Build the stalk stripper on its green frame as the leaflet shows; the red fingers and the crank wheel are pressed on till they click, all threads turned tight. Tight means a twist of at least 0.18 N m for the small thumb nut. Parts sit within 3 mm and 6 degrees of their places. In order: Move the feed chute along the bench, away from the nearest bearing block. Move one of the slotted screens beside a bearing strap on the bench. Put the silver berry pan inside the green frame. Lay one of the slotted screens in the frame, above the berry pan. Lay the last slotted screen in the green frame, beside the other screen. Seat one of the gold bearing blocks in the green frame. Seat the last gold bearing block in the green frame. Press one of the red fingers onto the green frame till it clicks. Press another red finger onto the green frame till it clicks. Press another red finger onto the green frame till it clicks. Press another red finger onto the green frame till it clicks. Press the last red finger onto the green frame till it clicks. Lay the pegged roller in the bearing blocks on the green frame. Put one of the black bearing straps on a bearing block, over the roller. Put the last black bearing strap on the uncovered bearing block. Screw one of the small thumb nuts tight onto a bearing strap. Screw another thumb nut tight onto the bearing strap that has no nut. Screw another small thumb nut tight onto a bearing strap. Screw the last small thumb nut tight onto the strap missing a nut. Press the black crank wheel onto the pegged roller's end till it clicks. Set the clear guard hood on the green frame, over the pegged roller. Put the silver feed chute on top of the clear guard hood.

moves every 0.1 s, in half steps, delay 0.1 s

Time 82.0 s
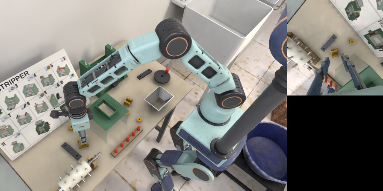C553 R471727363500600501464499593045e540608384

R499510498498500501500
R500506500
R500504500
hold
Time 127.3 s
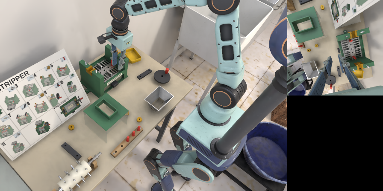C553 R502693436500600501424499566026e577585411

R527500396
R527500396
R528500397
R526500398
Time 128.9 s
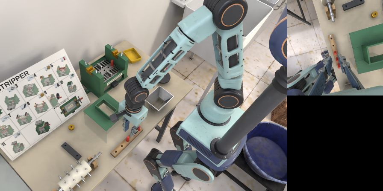C553 R519723369500600500424500565026e570585392

R501510502
R501506502
R500504500
hold
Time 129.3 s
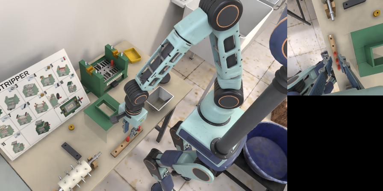C553 R520725369500600500424500565026e568585392

hold
hold
R499520498
R499542498502500499500
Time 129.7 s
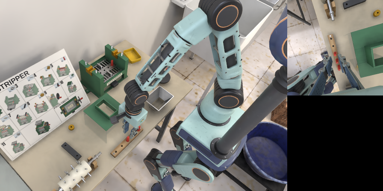C553 R519725369499600500424500565026e568586392

R499550498
R499546498
R500538500
R500526500
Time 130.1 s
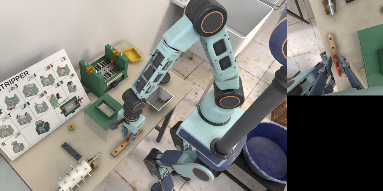C553 R519736369501600501424500565026e560590391

R500514500
R500510500
R500506500
R500504500
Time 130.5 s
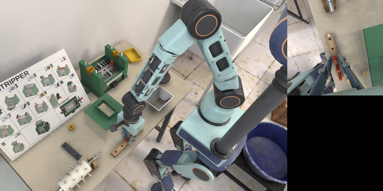C553 R519739369500600501424500565026e557593390

hold
hold
R500500500500502500474
hold
hold
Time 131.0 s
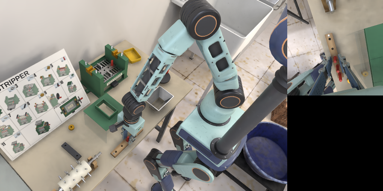C553 R519739369500600501424500565023e556593390

hold
hold
hold
hold
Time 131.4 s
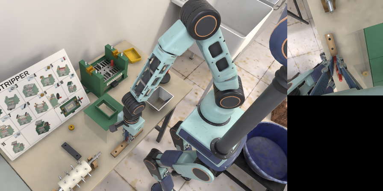C553 R519739369500600501424500565011e556593390

hold
R501472502
R501442504
R502418513
R501408523
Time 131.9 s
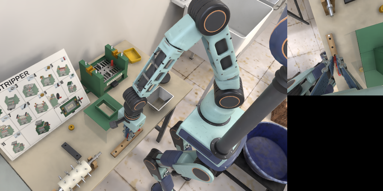C553 R519728370500600501424499565011e565587392

R502400535
R503402541
R503408551
R501418562
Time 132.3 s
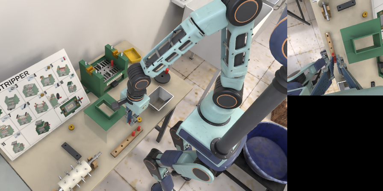C553 R520710378499600501424499565011e580581394

R497444582
R492474597
R482496603
R475504606
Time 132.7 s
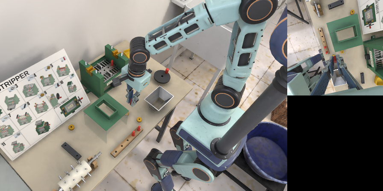C553 R519700399501600500424500566011e589578396

R468506603
R462506602501500502500
R456506599
R450506594
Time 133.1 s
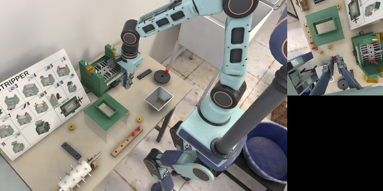C553 R512701419501600500424501565011e583581403

R444506588
R437506585
R429506581
R424508577
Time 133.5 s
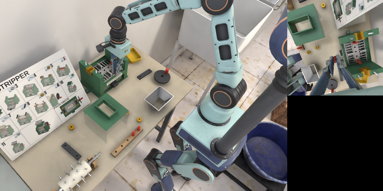C553 R499702438501600500424501565011e573588414

R422514571
R427524563
R443542545
R465556526
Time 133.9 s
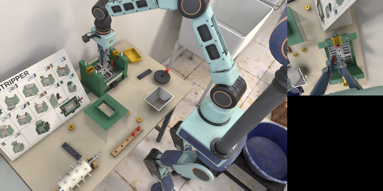C553 R483706453501600500424501565011e560600425

R482550509
R494534502
R500522500
R502514499
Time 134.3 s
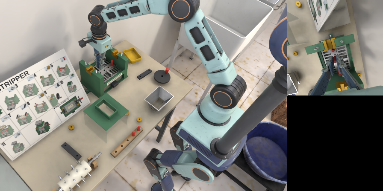C553 R480716455501600501424500565011e554607428

R502508499
R500504500
hold
hold
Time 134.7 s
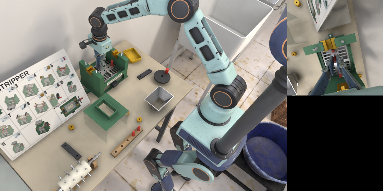C553 R480718455500600501424500565011e553608428

hold
R499502498
R499508498
R499512498
R502512499
R502510499
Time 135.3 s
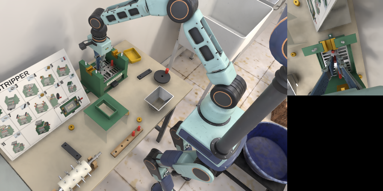C553 R480719455500600501424500565011e553609429

R500510500
R500512500
R500512500
R500512500
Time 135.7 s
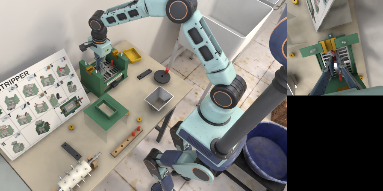C553 R480722455501600501424500565011e552610429

R500510500
R500510500
R500510500
R500512500
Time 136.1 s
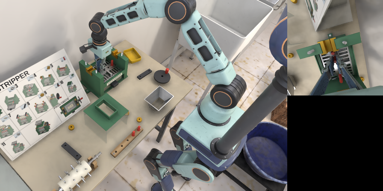C553 R480724455500600501424500565011e551610429

R500516500
R500522500
R500526500
R500530500
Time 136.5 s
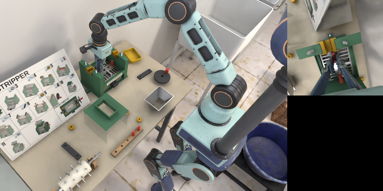C553 R480724455500600501424499565011e551611429

R498502501
hold
hold
hold
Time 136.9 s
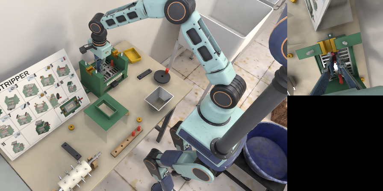C553 R480724455500600501424500565011e551611429

hold
hold
R500502500500500500510
R500502500500500500509
hold
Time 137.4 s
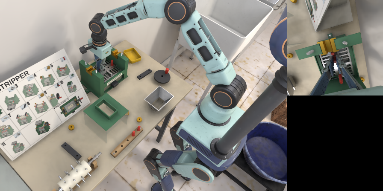C553 R480724455500600501424500565015e551611429

hold
R500496500
R500476500
R502450499500500500506
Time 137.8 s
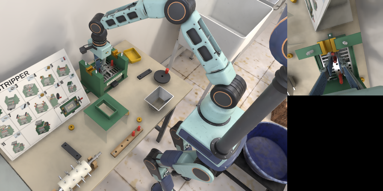C553 R480724455500600501424500565020e551611429

R506422494
R509406484
R520408465
R532422447
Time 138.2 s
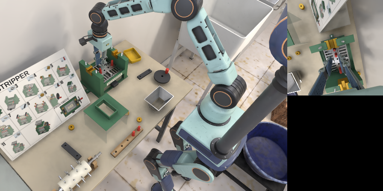C553 R481706452500600501424499565026e559600424

R543452428
R552482415
R553498410
R553504407
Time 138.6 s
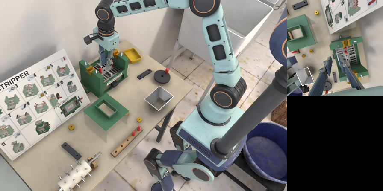C553 R490698439500600501424499566026e567592417

R554508408
R554510411
R554512408
R554512408
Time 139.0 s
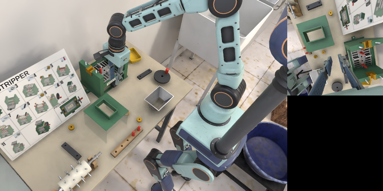C553 R503699416500600501424499566026e578583404

R554512408
R553512410499498498500
R554518411
R552526412
